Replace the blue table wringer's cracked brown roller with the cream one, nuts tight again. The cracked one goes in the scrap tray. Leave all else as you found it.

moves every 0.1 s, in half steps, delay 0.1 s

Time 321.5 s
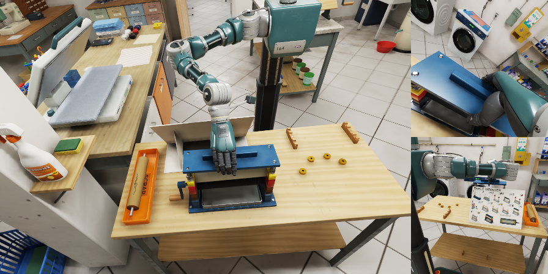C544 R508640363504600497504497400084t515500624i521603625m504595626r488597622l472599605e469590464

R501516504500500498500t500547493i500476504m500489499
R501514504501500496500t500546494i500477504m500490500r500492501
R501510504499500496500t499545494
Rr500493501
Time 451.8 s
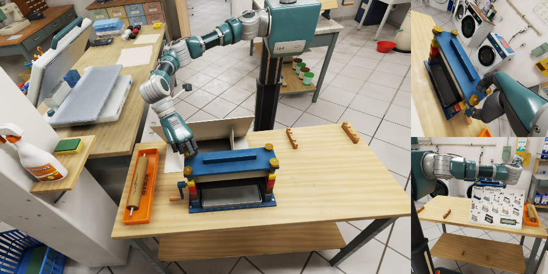C544 R473632371502600498556497417044t515517624i524576625m507576625r490540566l479539560e466592471

R504522501t500512500i500488500m500488500
Rt500503500i500499500m500499500
R502502502t501514497i499494499m499494498r500500498l500501498
Rt503525491i498489496m499489495r500500497l500500497
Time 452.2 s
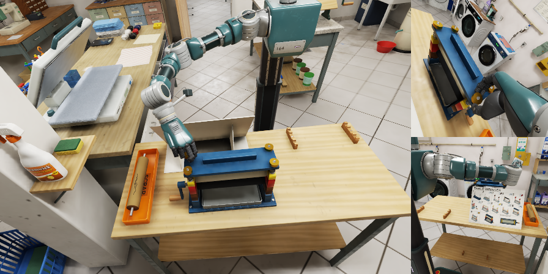C544 R473637370502600498556497417026t515526624i524567625m507567626r490540566l479539560e466594471

Rt504534485i498482494m499482492r500500497l501500497
Rt503532486m500484493r500500497l501500497
R504498501500504500500i498483495r500500497
R504498501500530500500m500484494r500500497l500500498
